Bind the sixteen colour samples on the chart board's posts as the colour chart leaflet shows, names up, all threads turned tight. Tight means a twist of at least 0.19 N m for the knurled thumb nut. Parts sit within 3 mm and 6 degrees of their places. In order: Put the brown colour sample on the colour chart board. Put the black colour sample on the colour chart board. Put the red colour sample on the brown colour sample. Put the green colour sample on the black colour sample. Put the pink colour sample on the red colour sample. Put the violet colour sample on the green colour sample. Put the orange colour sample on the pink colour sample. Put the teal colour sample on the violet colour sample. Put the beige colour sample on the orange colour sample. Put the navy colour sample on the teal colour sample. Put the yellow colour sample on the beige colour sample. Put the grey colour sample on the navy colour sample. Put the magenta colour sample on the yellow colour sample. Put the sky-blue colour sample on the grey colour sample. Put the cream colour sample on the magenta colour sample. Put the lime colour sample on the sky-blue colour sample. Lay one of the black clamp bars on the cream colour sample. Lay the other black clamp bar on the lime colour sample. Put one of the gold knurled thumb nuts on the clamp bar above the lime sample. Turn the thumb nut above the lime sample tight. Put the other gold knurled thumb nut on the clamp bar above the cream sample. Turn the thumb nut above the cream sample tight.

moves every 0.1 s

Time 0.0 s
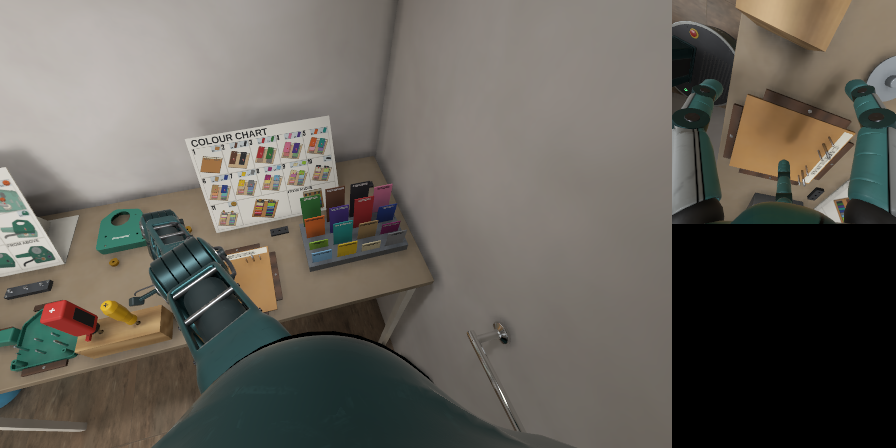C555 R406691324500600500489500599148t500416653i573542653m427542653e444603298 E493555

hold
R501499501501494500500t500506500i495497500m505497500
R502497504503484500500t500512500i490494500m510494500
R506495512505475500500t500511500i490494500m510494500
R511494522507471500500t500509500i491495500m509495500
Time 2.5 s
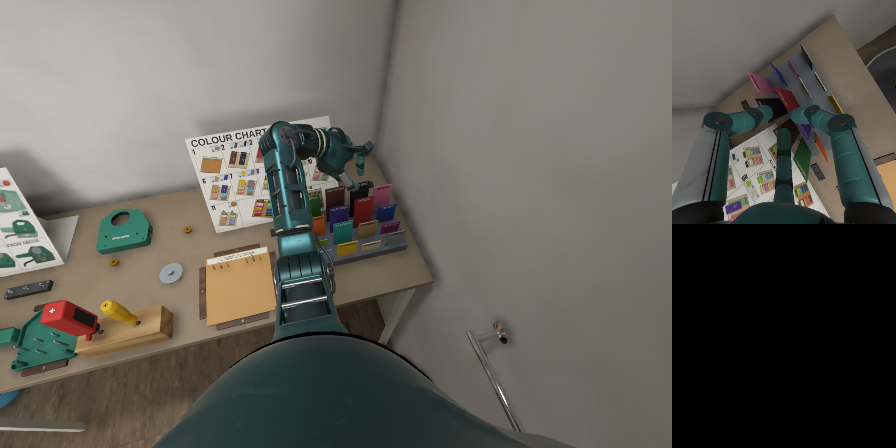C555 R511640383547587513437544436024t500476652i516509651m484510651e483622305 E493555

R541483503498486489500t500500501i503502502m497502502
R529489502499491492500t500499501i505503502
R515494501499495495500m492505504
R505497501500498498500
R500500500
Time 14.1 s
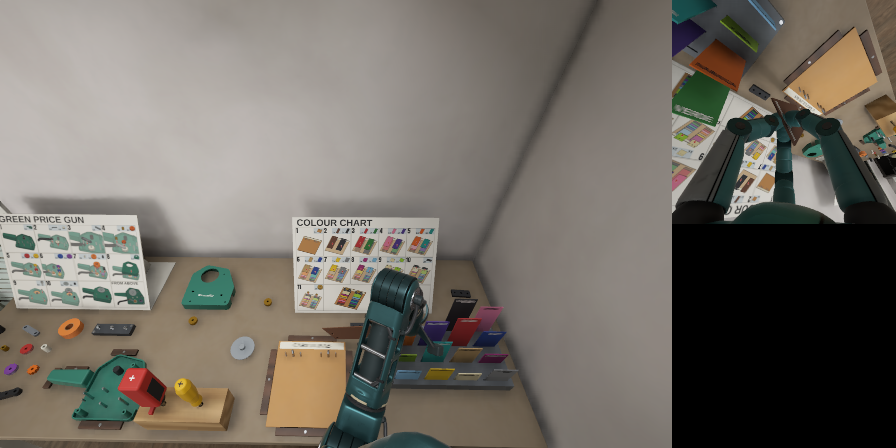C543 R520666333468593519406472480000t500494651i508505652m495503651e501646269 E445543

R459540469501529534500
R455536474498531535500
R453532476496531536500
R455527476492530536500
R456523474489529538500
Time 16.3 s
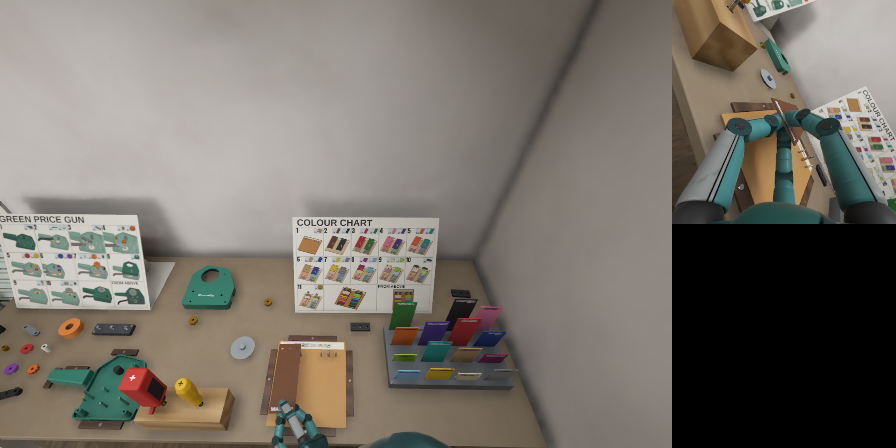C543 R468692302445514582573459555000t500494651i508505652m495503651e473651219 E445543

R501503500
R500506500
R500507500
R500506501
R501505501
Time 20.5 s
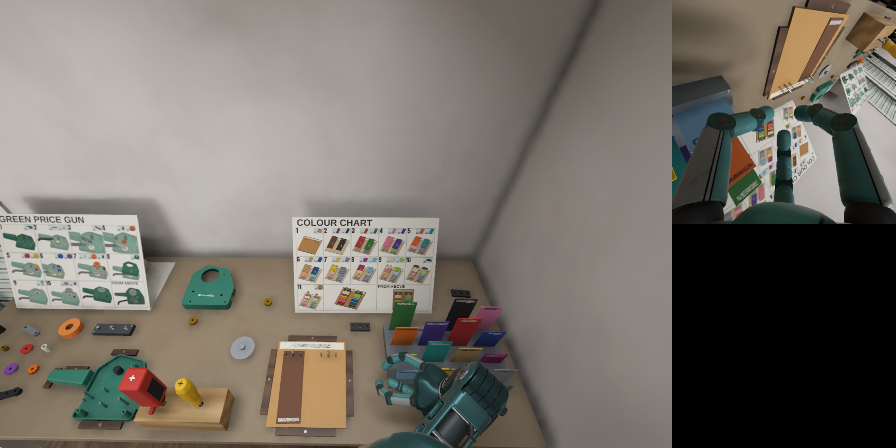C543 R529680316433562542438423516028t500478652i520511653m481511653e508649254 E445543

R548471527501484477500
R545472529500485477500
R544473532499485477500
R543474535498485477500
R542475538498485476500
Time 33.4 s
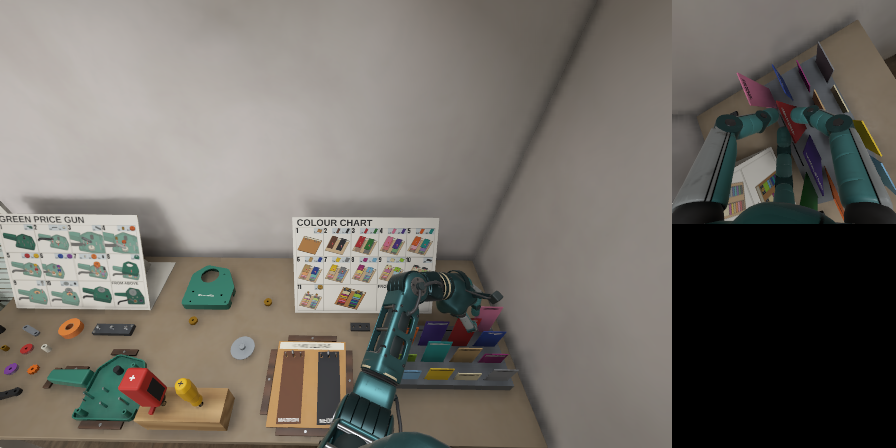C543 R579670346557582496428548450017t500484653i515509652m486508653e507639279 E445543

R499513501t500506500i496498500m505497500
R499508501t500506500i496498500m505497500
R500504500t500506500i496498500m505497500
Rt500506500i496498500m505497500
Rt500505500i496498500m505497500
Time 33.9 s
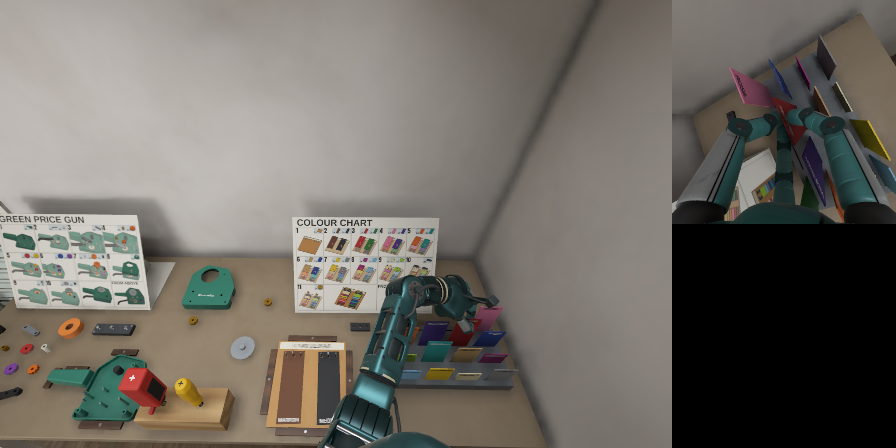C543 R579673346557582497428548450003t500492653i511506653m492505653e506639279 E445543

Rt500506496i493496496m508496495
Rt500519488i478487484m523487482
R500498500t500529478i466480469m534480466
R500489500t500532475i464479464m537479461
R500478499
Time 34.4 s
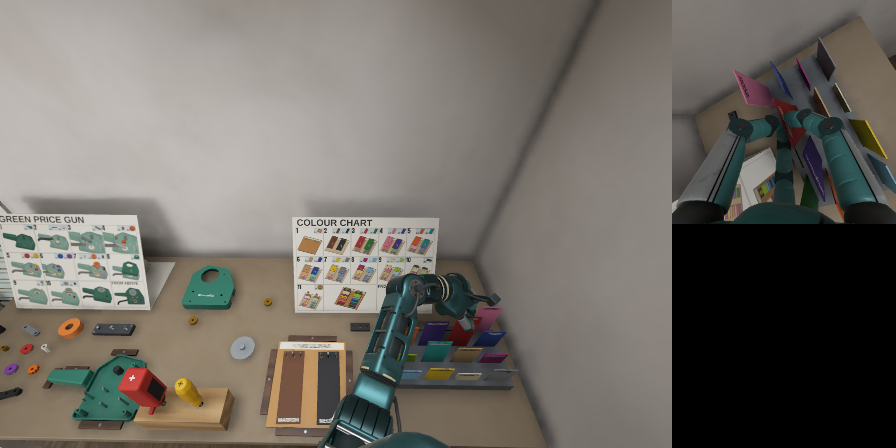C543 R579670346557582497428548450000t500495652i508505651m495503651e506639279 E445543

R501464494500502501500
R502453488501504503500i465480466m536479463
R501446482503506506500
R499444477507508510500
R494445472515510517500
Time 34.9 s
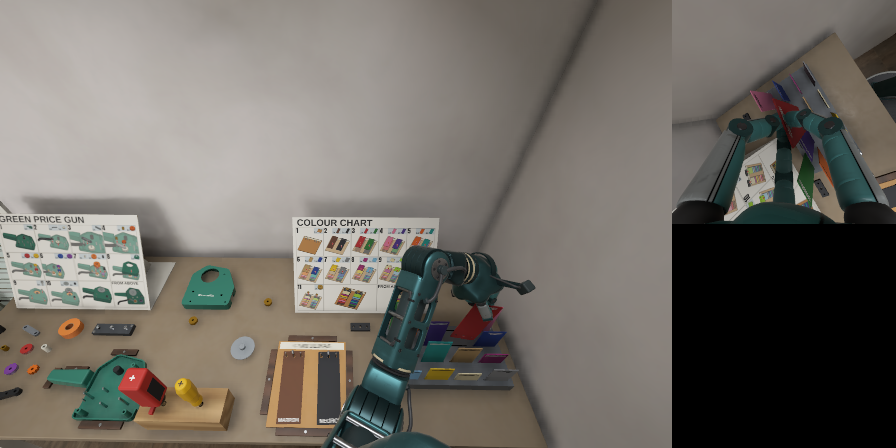C543 R578644338547588499418543461000t500495652i508505651m495503651e510636281 E445543

R486453469521511523500
R474480468522511528500
R463511469520511531500
R458532474515511530500
R457540479510510527500
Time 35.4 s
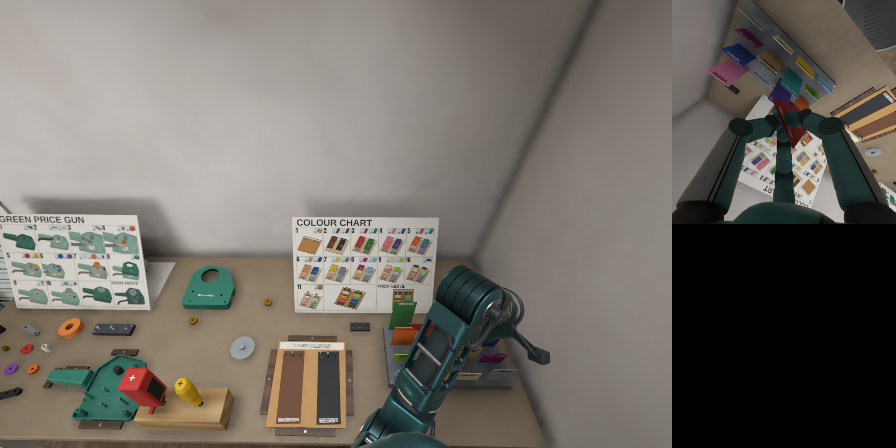C543 R560644323502596528401505489000t500495652i508505651m495503651e516639274 E445543

R457544484507510526500
R456545487506511527500
R455544490505513527500
R454542492505514527500
R452540494504515529500
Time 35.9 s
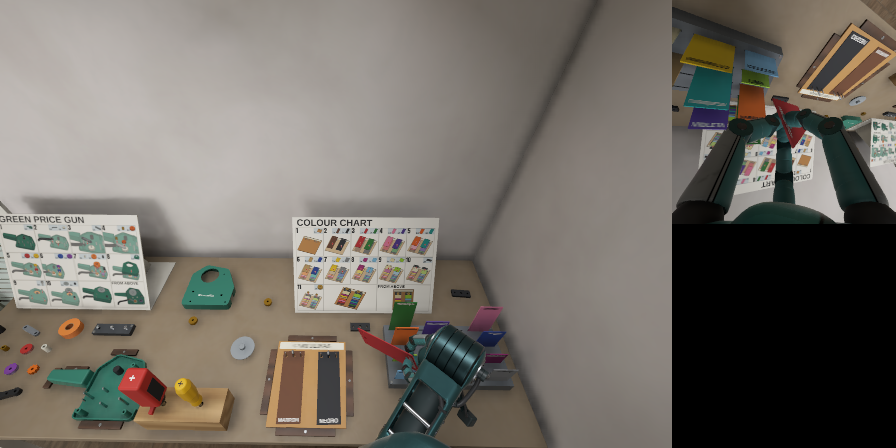C543 R535667318465584542410458509000t500495652i508505651m495503651e505649257 E445543

R449538495502517530500
R447536495500518531500
R446532495498519533500
R445528493495520535500
R443525490492520536500
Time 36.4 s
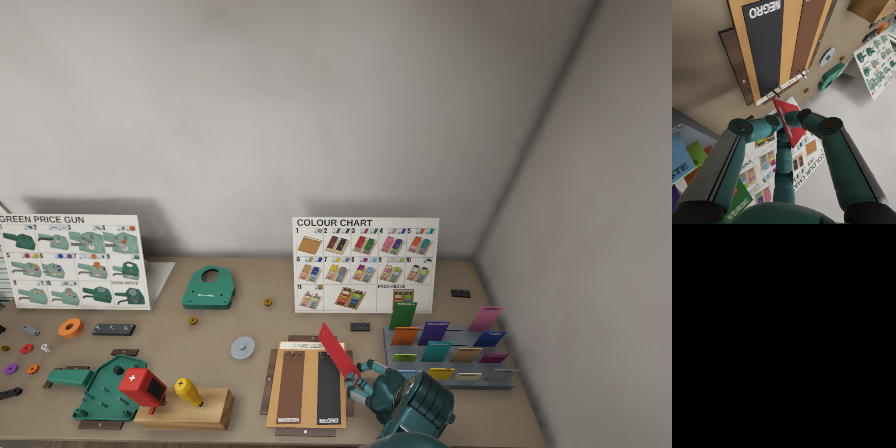C543 R505683315440556557458417537000t500495652i508505651m495503651e492653241 E445543

R441521488490519537500
R440517486488519539500
R443514486486520540500
R447512486485520540500
R458509488484520538500
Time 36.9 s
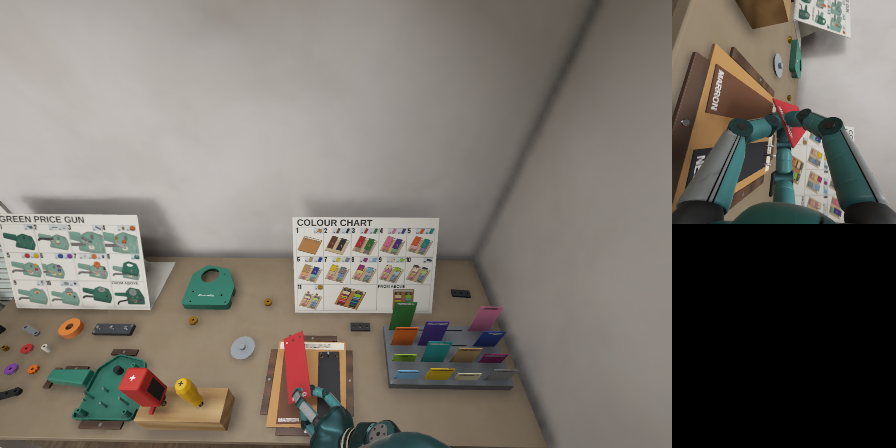C543 R475691308435525572537428558000t500495652i508505651m495503651e480653227 E445543

R469507491484519535500
R483505495488515528500
R493503497492511519500
R499501499495507511500
R500501500498503505500
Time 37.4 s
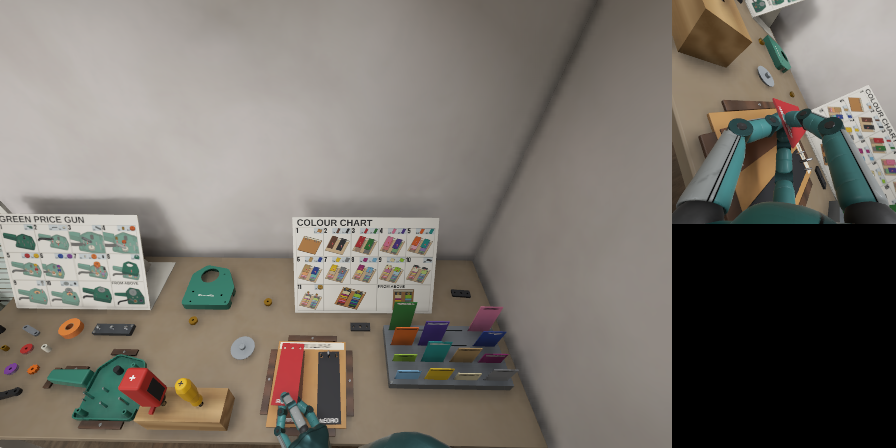C543 R469692307445515582572459556000t500495652i508505651m495503651e476651221 E445543

hold
R500500501500500500500
hold
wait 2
R500499500499499499500
R499499500498499498500
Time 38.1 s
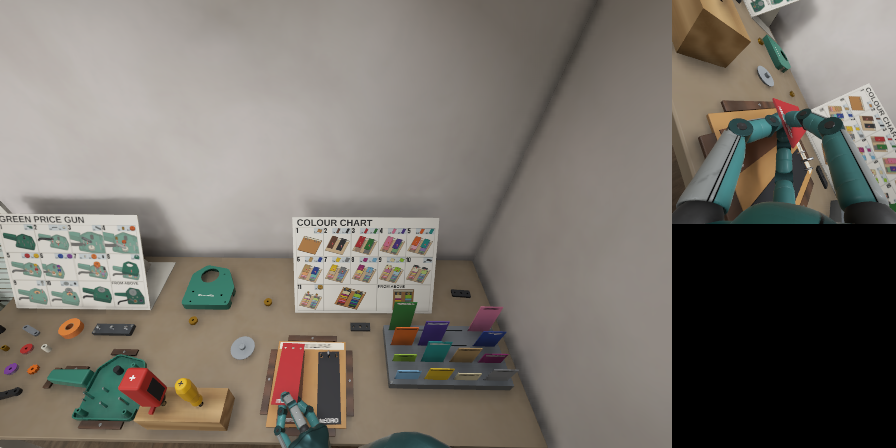C543 R469692307445516582572460556000t500495652i508505651m495503651e476651221 E445543

R499499500498499498500
R499500499498499498500
R500502500
R500504500
R500505500
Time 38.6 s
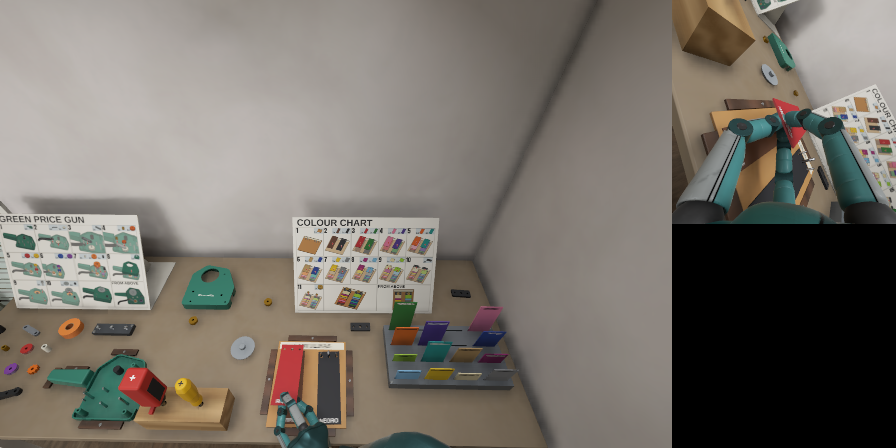C543 R468693307444519581570459558000t500495652i508505651m495503651e476651221 E445543

R500505500
R500506500
R500506500
R500505501
R500505502500499499500
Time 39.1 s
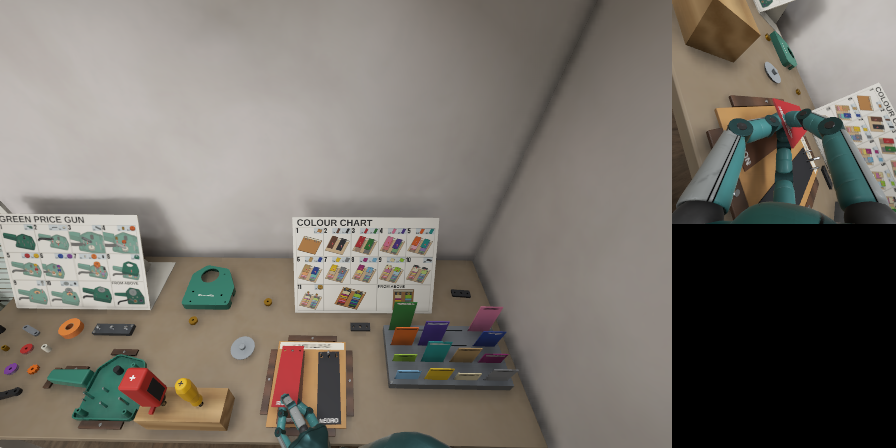C543 R468696307444519581570459558000t500495652i508505651m495503651e477652222 E445543

R500507501499499498500
R500509501499499497500
R500510500499499496500
R500510500499499496500
R500507500
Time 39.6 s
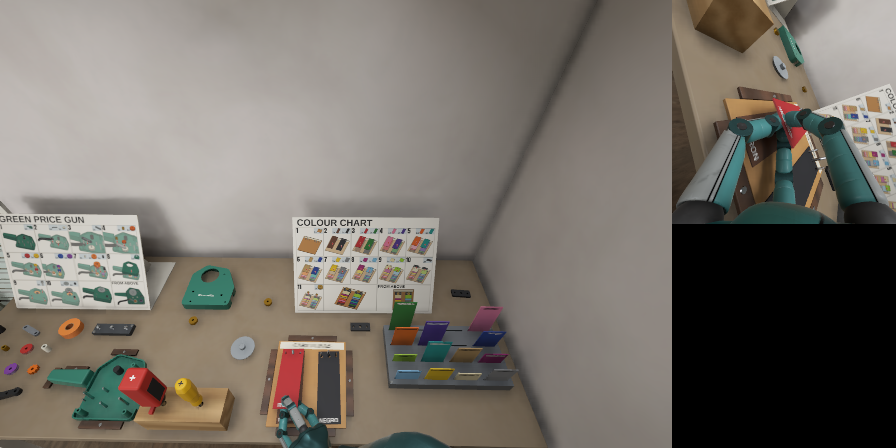C543 R468701307444523579567456560000t500495652i508505651m495503651e478652223 E445543

hold
hold
hold
Rt500517489i480488485m521488484
Rt500499500i499500500m501500500
Ri501500500m499500500
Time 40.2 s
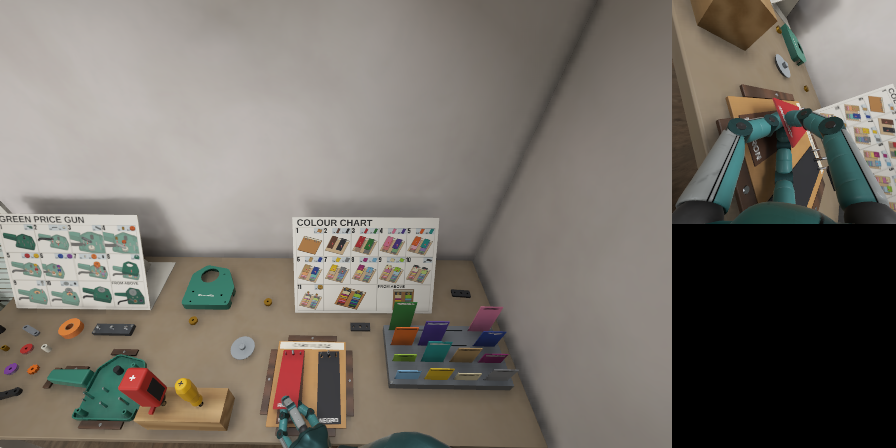C543 R468701307444524579567456560000t500493652i510506652m494504652e478652223 E445543

Rt500499500i501500500m499501500
Rt500499499i501500499m499501499
Rt500498499i501501499m499501499
Rt500491500i507504500m493504500
Rt500487500i513507500m489507500
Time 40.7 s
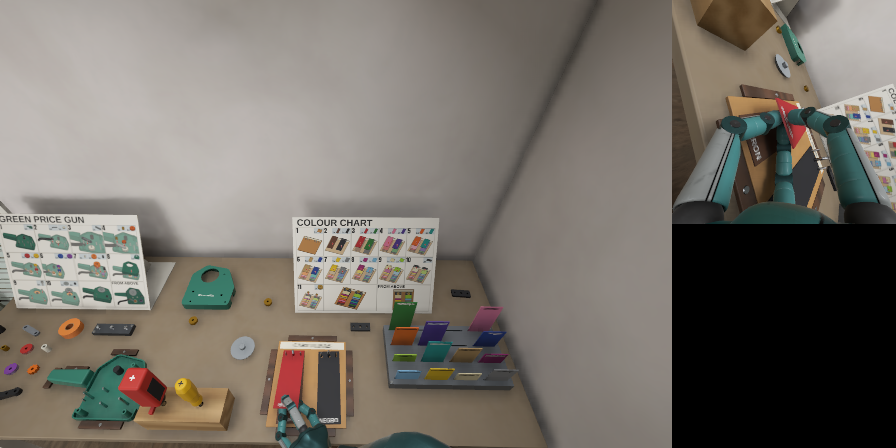C543 R468701307444524579567456560011t500487652i514508651m489506652e478652223 E445543

Rt500489501i510506501m489506501
Ri504503501m493504501
Ri499499501
Rt500499500
R500500496
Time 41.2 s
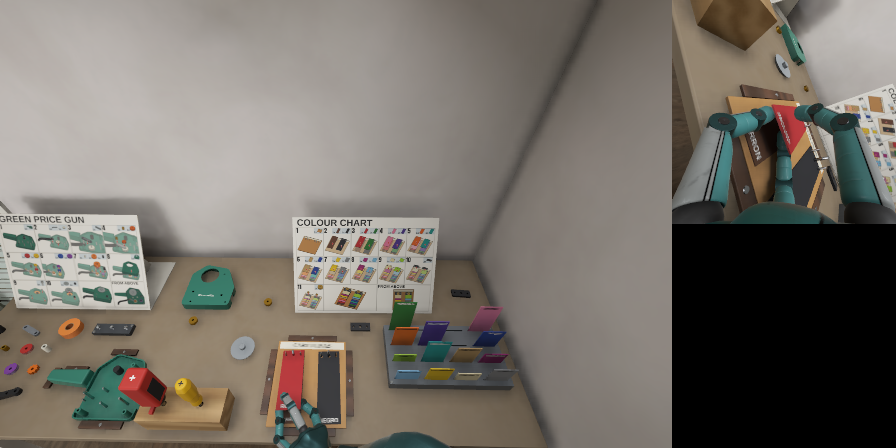C543 R468701307444524579567456560028t500478652i520511653m481511653e478652223 E445543

R499499488
R498498481
R497496479
R497493481501500499500
R499490487501498498500
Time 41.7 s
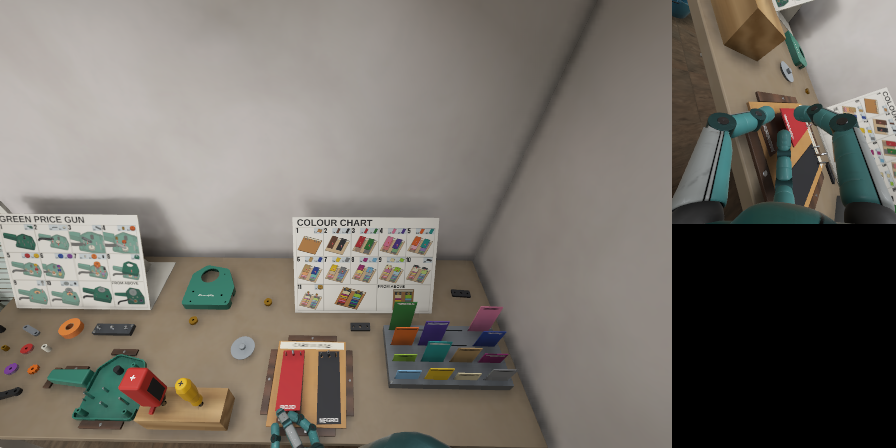C543 R467699298444524579566455560028t500478652i519511653m480511653e472650218 E445543

R504490496504491492500
R510493506510482483500
R520494517515477476500
R530492528517475471500
R537490535518474468500
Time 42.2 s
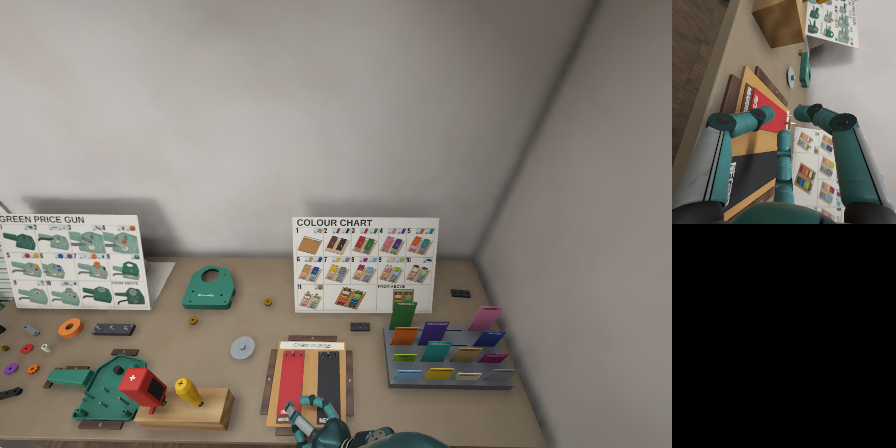C543 R477695305429533562518423562028t500478652i519511653m480511653e479653226 E445543

R542487538518474467500
R544484539516476468500
R544481539514476469500
R543478537512477470500
R543474536510477470500
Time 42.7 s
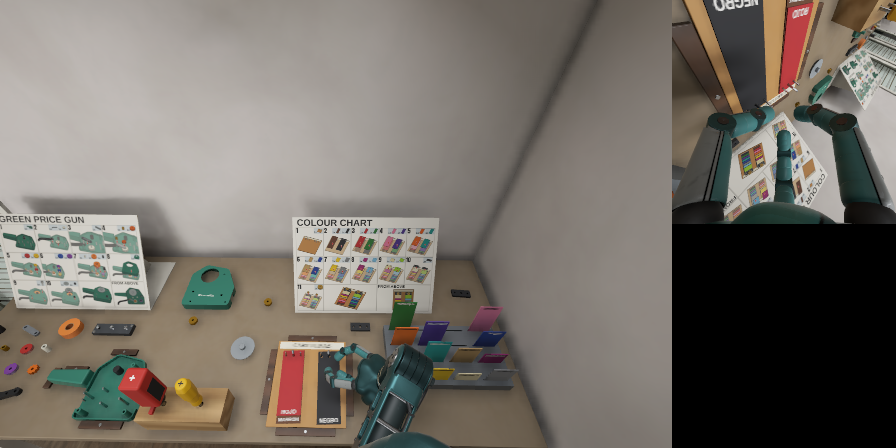C543 R500686324432560542448420531028t500478652i519511653m480511653e495652249 E445543

R542471535507477471500
R540469533504478472500
R539468531502479472500
R539466531501478471500
R538467531498478471500
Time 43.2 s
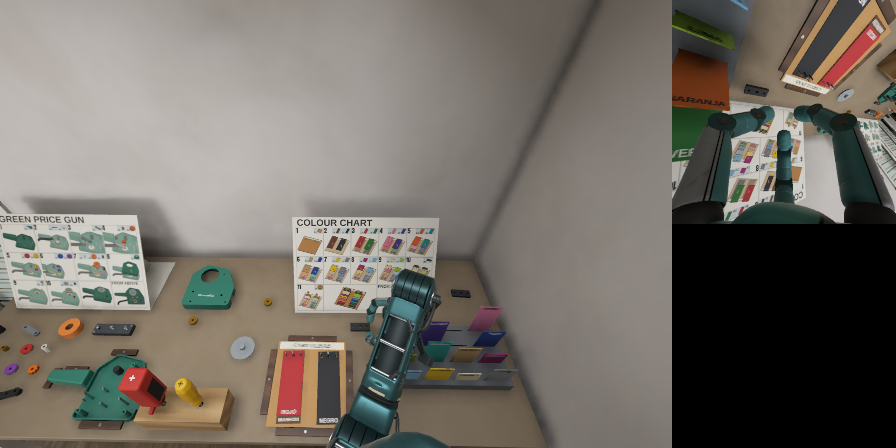C543 R523669341459589521409459496028t500478652i519511653m480511653e505642273 E445543

R539468533496478470500
R537475533495478470500
R532486531493477470500
R524497525492479474500
R513503516493483480500
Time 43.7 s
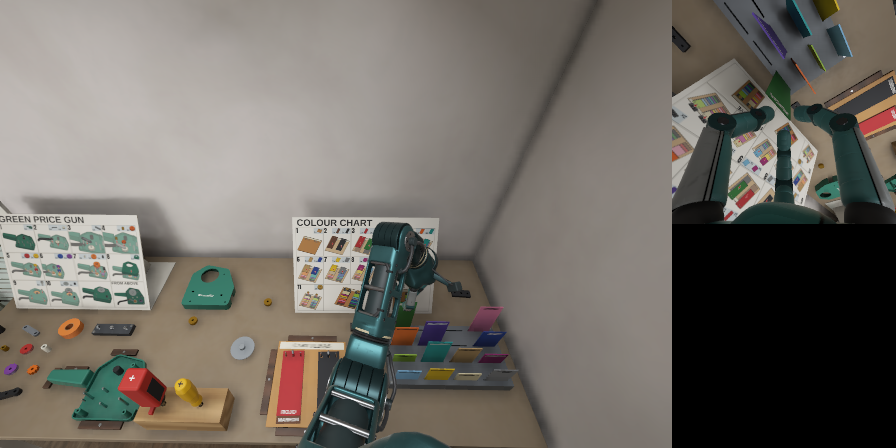C543 R541661356503600501408503460028t500478652i519511653m480511653e505631290 E445543

R505506507495488486500
R500506501497493491500
R499504499498497496500
hold
R500501500500500500500
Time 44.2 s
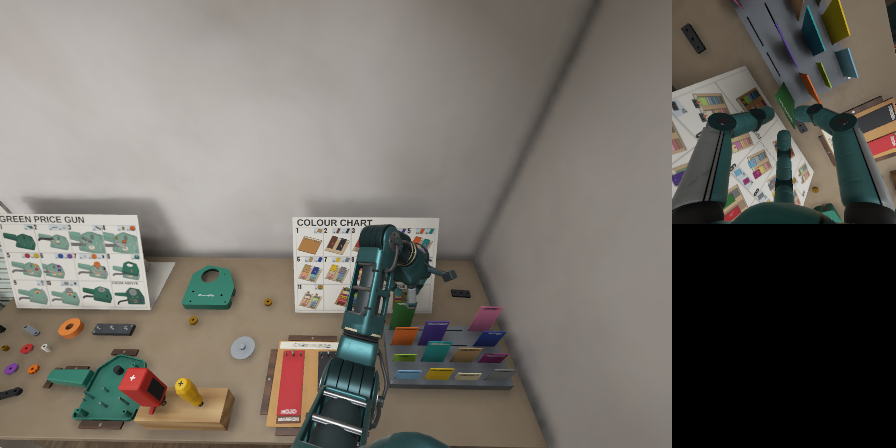C543 R542663357515599497413511451028t500478652i519511653m480511653e502631291 E445543

hold
hold
hold
R500507500t500505500i496497500m505497500
R500515501
R500519501t500505500i495497500
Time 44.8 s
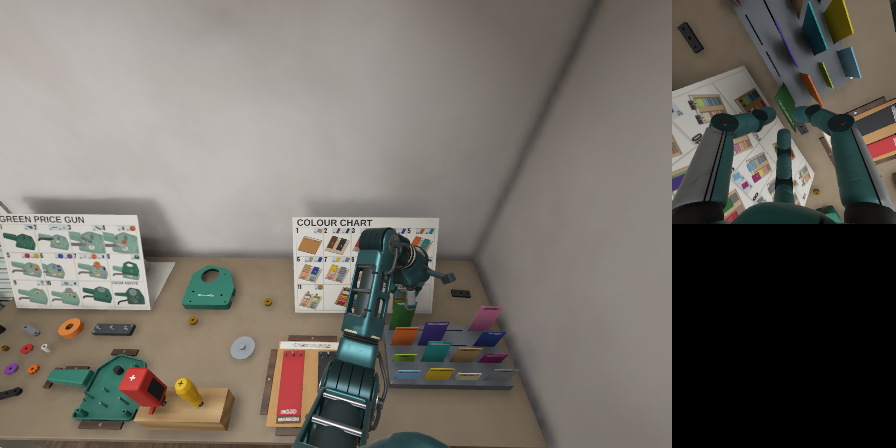C543 R542666358515599497413511451022t500481652i517510653m483510653e502632291 E445543

R499518501500499500500t500505500i495497500m505497500
R499514501t500505500i495497500m505497500
R499509500t500505500i495497500m505497500
R500503500500500499500t500505500i495497500m505497500
Rt500505500i495497500m505497500
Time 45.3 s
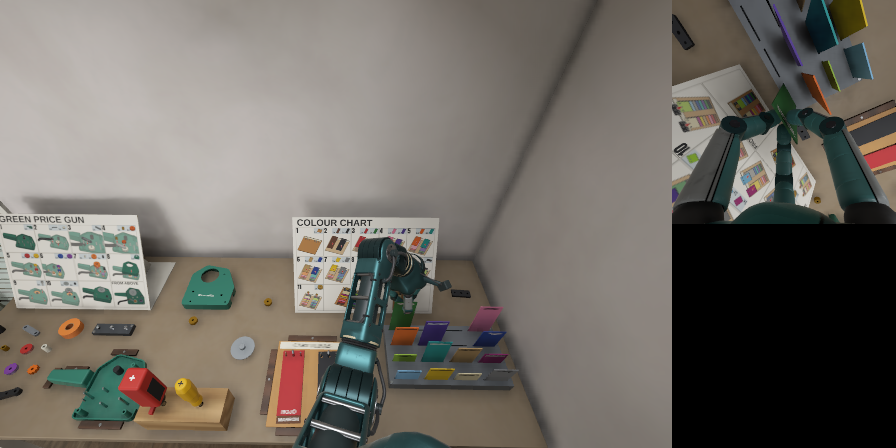C543 R542672358515599497414512450007t500489652i510506653m490506653e501633289 E445543

R500500500t500505500i497498500m505497500
Rt500501500i497498499m502499499
Rt500512492i482489487m517490488
R500499500t500523483i468481472m530483473
R500490500t500531476i461477460m537478461
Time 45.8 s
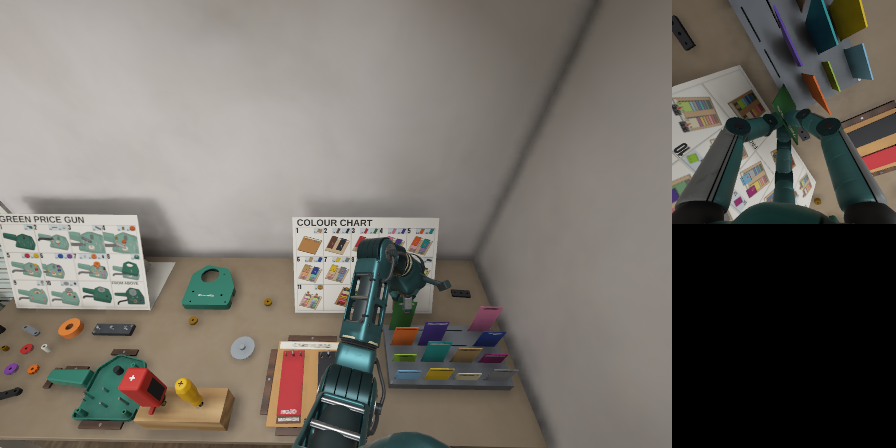C543 R542672358515599497414512450000t500493651i508505652m494503652e501633289 E445543

R500479500500501502500t500529478m536479463
R499472498502507509500
R498472494504514518500i462478462
R491482486505521528500
R483495478506526535500
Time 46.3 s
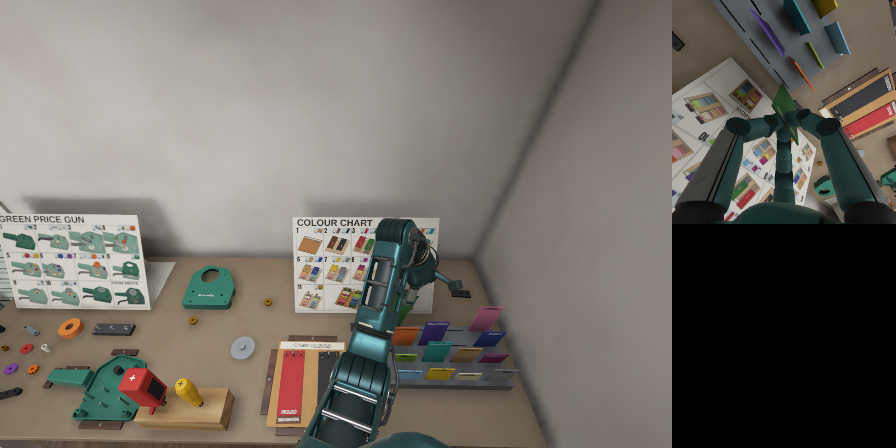C543 R540660355491600501406492468000t500494650i508505652m495503651e508629292 E445543

R476511472506528539500
R473523469505528540500
R471531468504529539500
R469535466503530538500
R468535463501531537500
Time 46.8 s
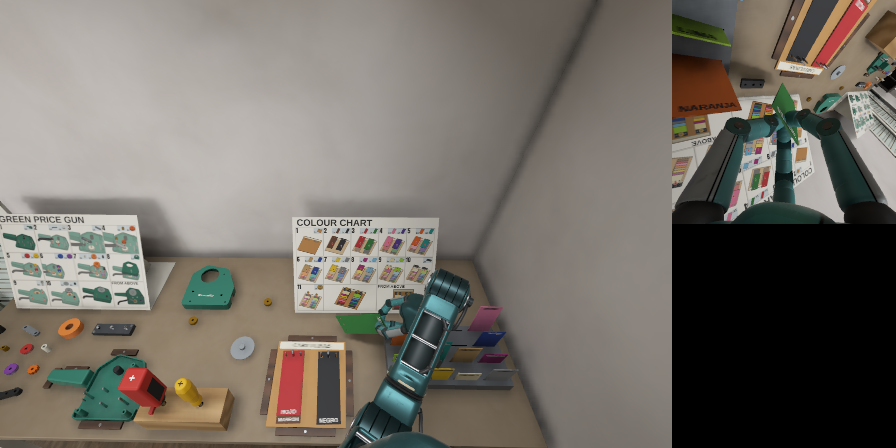C543 R523671340436571531429431511000t500494650i508505652m495503651e512640273 E445543

R469531462499532537500
R469526461496533536500
R468522460494532535500
R468518461492531535500
R468516462491532535500
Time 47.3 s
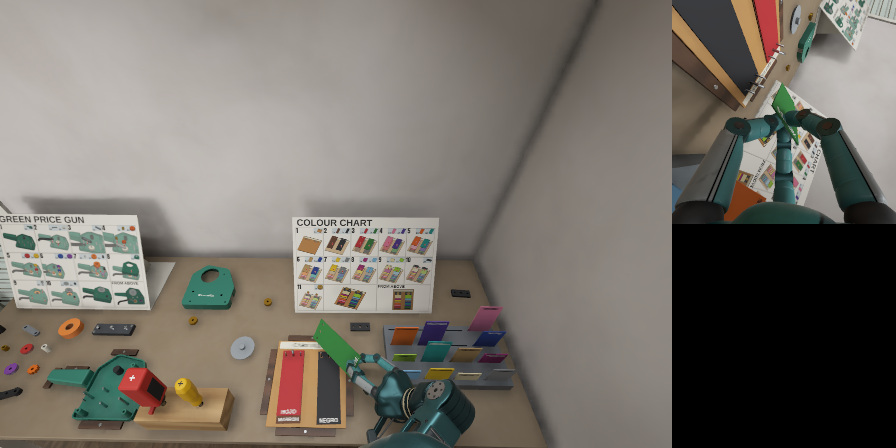C543 R507684321435529570502408540000t500494650i508505652m495503651e496653244 E445543

R469514465491532534500
R469513468491533533500
R474512475490532531500
R479512482490529528500
R487510490492523523500
